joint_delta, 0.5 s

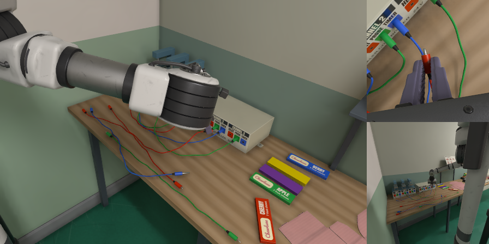R joints 62 85 -110 106 57 -70 86, 760 -119 85, 30 -19 -94, -54 -84 0, 10. Torso joints 680. Base. Camera 152 -550 631, 61 55 -58, 70 -71 6

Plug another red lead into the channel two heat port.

R467517485467539604291490 T499 B500500500
